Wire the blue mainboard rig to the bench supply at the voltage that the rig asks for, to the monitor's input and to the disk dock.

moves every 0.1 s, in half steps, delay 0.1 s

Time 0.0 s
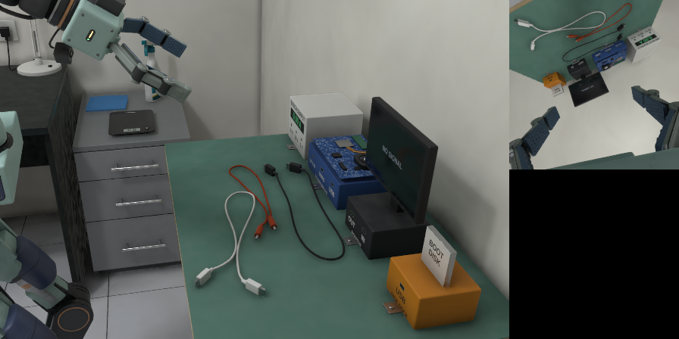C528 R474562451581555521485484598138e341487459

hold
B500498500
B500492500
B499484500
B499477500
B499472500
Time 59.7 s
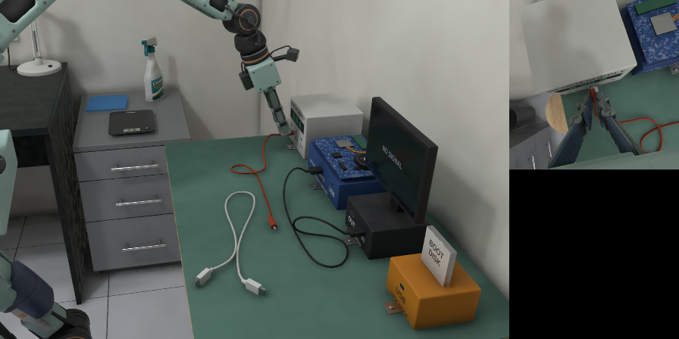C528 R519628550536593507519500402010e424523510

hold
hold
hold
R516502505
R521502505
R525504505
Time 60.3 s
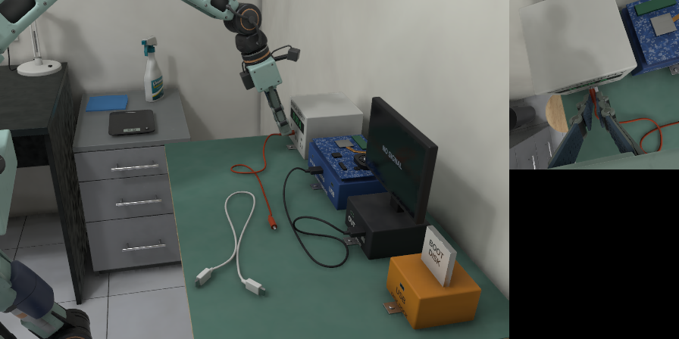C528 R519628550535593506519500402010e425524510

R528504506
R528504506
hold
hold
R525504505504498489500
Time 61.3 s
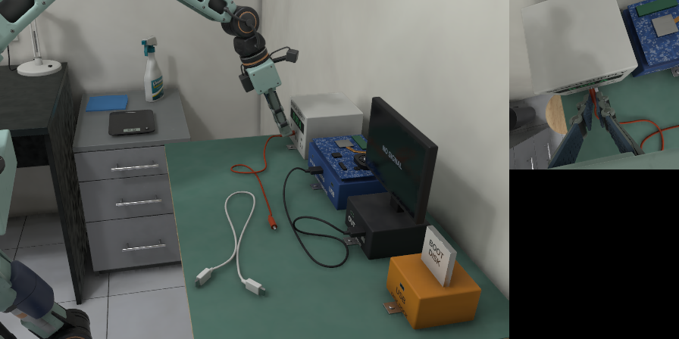C528 R519628550537593507519500402010e425524510

R523502506501500502500
R524502504501494502500
hold
R522502504503500492500
hold
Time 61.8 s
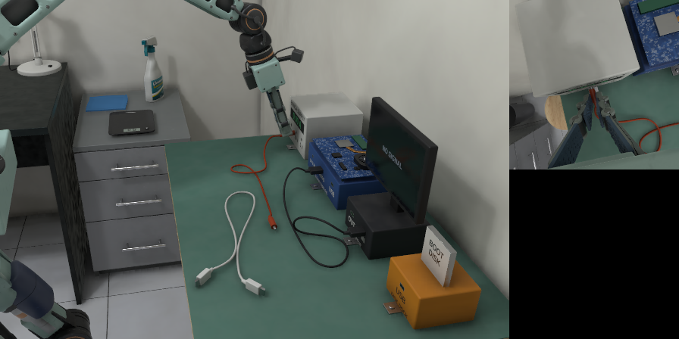C528 R520628550533594506520500402009e427525509

R522502504503500492500
hold
hold
R515502504502500495500
R511500504e493500508
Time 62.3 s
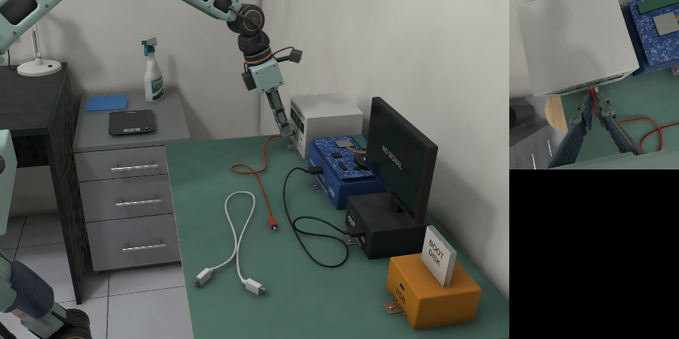C528 R519629550534594507520500402009e426525510

R505500502501500497500
R500500500500500500500
hold
hold
R500500500500500500515
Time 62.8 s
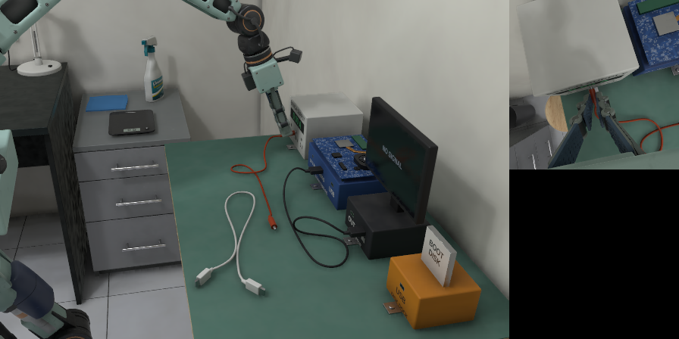C528 R519629550534594507519500402010e425524510

hold
hold
hold
hold
R500502500
R500504500
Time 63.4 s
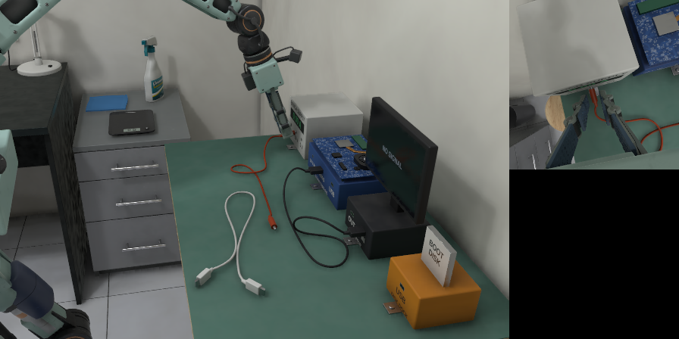C528 R519629550534594507520500402025e425525510

R501504502
R501504502500498500500
hold
R500504500
R500502500
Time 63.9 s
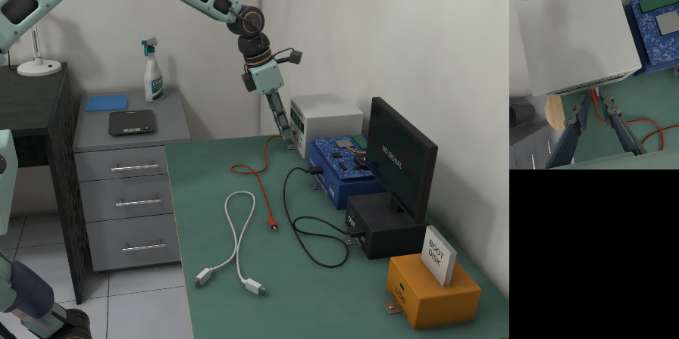C528 R520629550534594507520500402025e426525510

hold
hold
R500500500500500500476
hold
hold
hold
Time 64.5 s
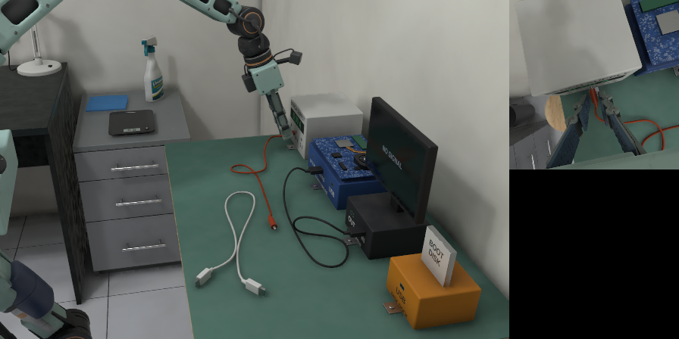C528 R520630550534594507520500402016e426525510

R500500500
hold
hold
hold
hold
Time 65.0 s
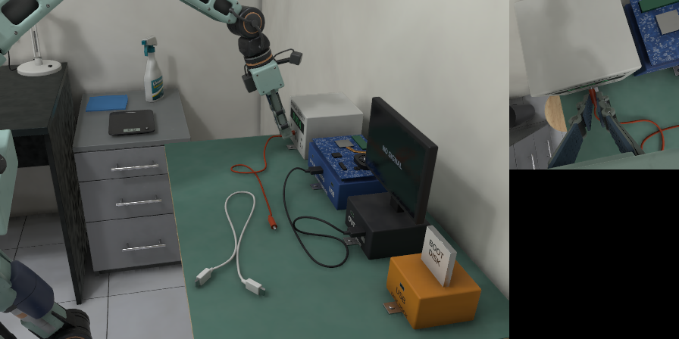C528 R520630550534594507520500402011e426525510

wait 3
R505498502500500504500
R510498502499500507500
R515498504498498510500
R520498504498498510500
R523500506499500507500
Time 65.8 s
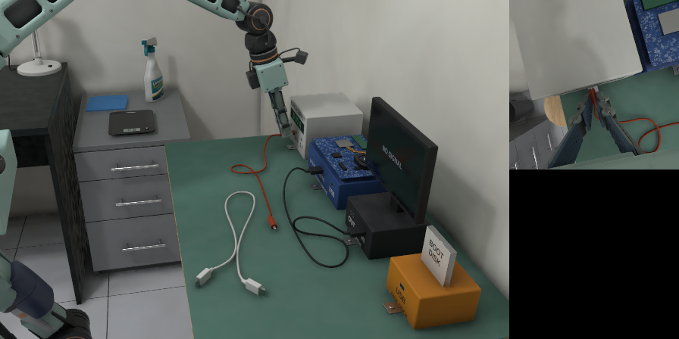C528 R520629550526596505521500402011e429528509

R525500505500500504500
R525502505
hold
hold
R522504505503496492500
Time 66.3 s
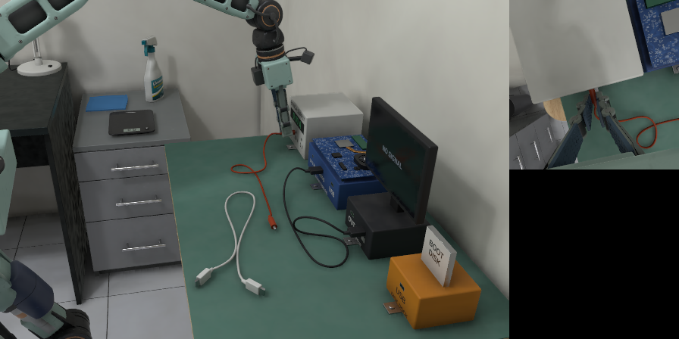C528 R520629550521598504520500402011e433533509

R521504503
R522502505502502495500
R523502506500506500500
R522500504499502503500
R523500502501496502500
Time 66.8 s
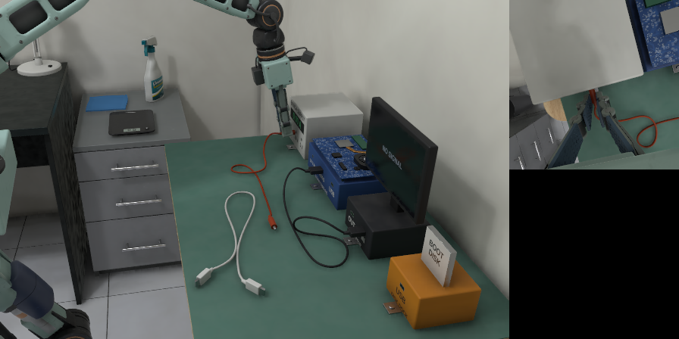C528 R520628550519598503519500402011e434534509

hold
R521504503503498492500
hold
hold
hold
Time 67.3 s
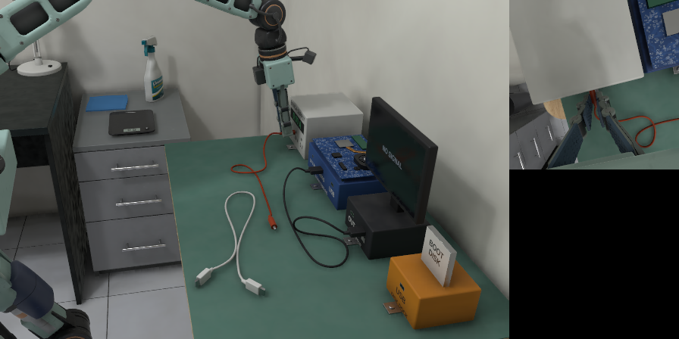C528 R520628550519598504521500402011e434534508

R524504504512500496500
R523504502521500498500
R526504503527500500500
R526506503522502500500
R525506505502502495500
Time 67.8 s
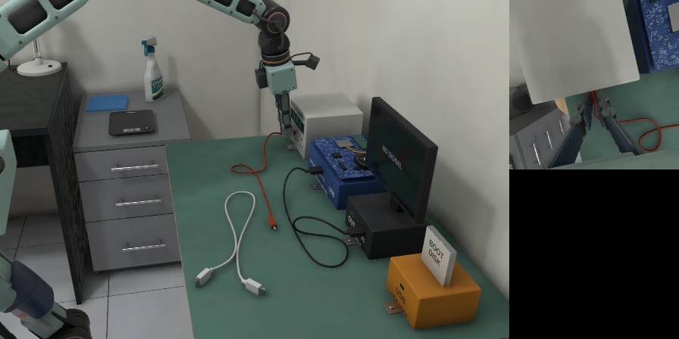C528 R521628550515597520521517404011e438529500

R524506508479502490500
R523504511469500487500
R522504509469498487500
R522504509471498487500
R522502509475498490500
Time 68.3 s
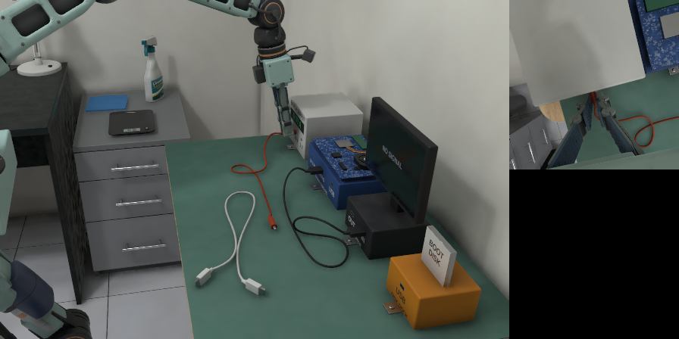C528 R521629551521598496520492402011e434536510

R523502506495498494500
R523502502516498496500
R522502500526498498500
R521502501524500499500
R521502503515500499500
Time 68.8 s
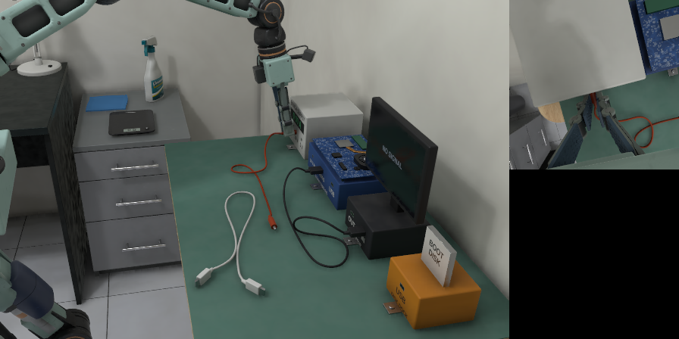C528 R521628550520598502521498402011e434535509

hold
hold
R514502502
R507502501
R503500501
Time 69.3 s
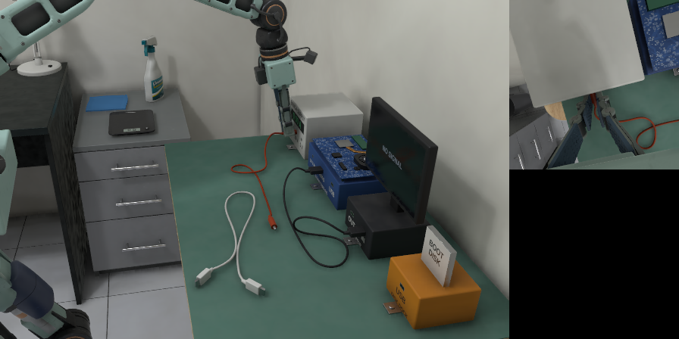C528 R521628550519598504521500402011e435534508

R497500499501500497500
hold
hold
R497500499500500500516
hold
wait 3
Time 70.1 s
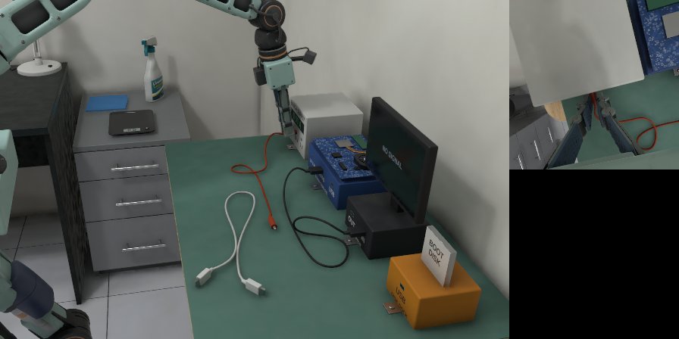C528 R521629550520598505521500402011e434532508

hold
hold
hold
R500498500
R499494498
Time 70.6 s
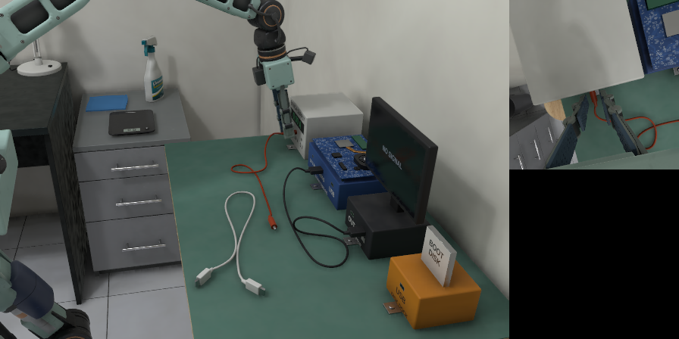C528 R521628550520598505521500402027e433532508

R499486498
R495476494499504498500
R492468484501508497500
R491464469501516497500
R493468454500524496500
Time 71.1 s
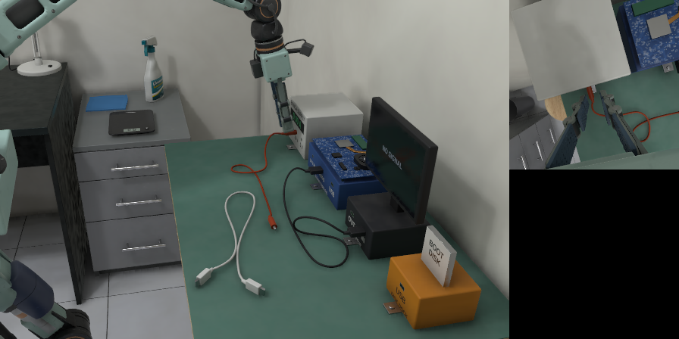C528 R520623548522597504517500401027e431527507

R492476444499532494500
R492480439499534494500
R492484435499536494500
R492486435498536492500
R492490435498536492500
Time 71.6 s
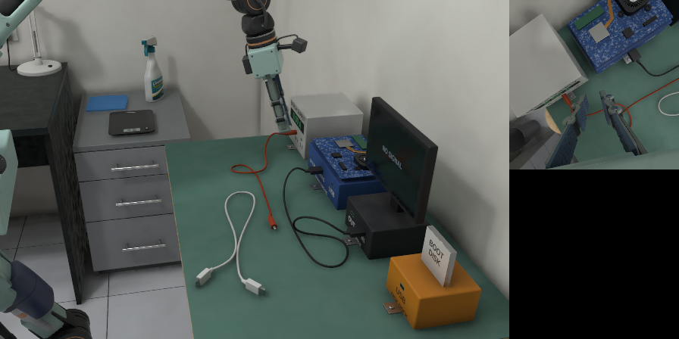C528 R517616530528596495482500402027e421515505

R492492435496536493500e474490511
R494494434497536495500e478494513
R493496436497536495500e483496511
R494496434495536494500
R492498435495536494500
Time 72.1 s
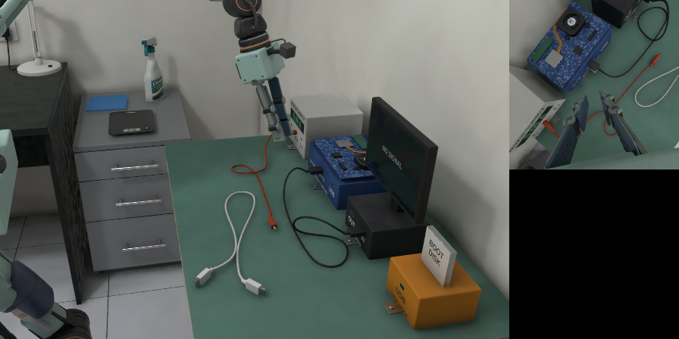C528 R515615511531594483450501413027e416513507

R490502436495536494500
R491504433495536494500
R492504435494536496500
R492506435494536496500
R492508435493536495500
